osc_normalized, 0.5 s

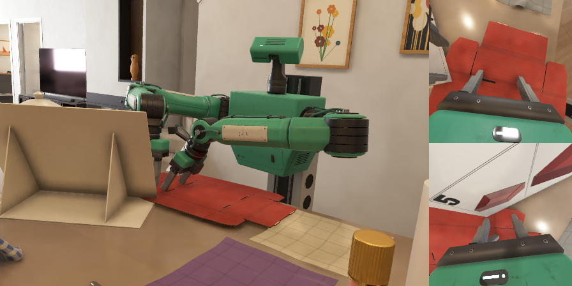R 659 8 970, 7 3 -100, 42 -91 0, 50. L 548 -1 939, 13 -50 -85, -97 -24 -1, 79. Base. Camera 1220 814 1286, -70 -68 -20, -70 71 6

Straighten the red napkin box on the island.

[0.074, 0.069, -0.005, 0.000, 0.000, 0.000, 0.09, 0.000, 0.000, 0.000, 0.000, 0.000, 0.000, -0.43, 0.000, 0.000, 0.000]
